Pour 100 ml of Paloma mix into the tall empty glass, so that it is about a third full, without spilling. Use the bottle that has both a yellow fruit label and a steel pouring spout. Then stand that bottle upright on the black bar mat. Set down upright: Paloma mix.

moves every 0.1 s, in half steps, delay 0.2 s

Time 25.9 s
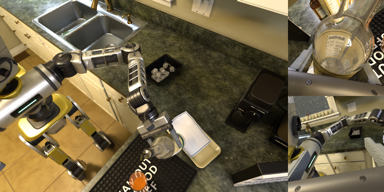C557 R397600278546513588588507453110e345660229 L512656290546560435413547483074e477637396

L484508488476500526500
L486508489476500526500
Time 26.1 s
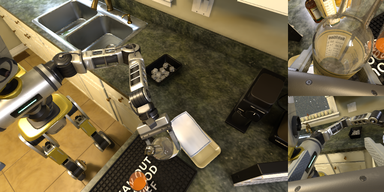C557 R397600278546513588588507453110e345660229 L511657289541559430410539480074e476639398

L487508491476498524500
L488510493477498521500
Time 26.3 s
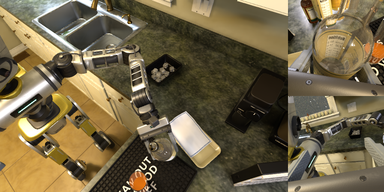C557 R397600278546513588588507453110e345660229 L508658288534555424406524476074e476641399

L487514491482500518500
L489522493487500512500
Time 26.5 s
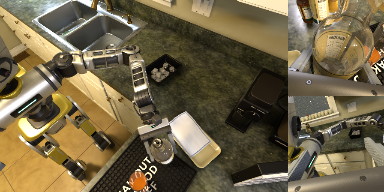C557 R397600278546513588588507453110e345660229 L507660286529551419404513473074e475643400

L494524495493500506500
L496522499
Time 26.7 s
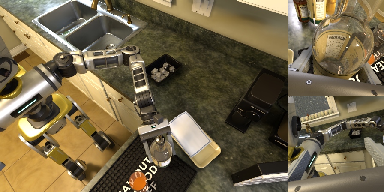C557 R397600278546513588588507453110e345660229 L506661285526547416404504473074e475645401

L498512501
hold
